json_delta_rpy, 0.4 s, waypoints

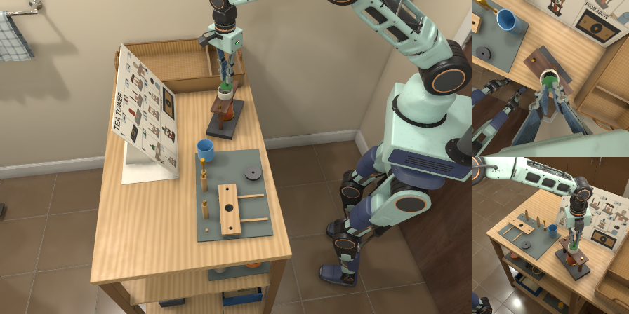R 636 -38 210, 0 0 -100, 93 -38 0, 12. Base. Camera 308 851 969, 19 -58 -79, -95 -31 0

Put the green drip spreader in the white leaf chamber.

{"arm": {"position": {"x": 0.7, "y": 2.3, "z": -1.4}, "rotation": {"roll": -0.1, "pitch": -0.1, "yaw": 0.0}, "grip": 0.06}}
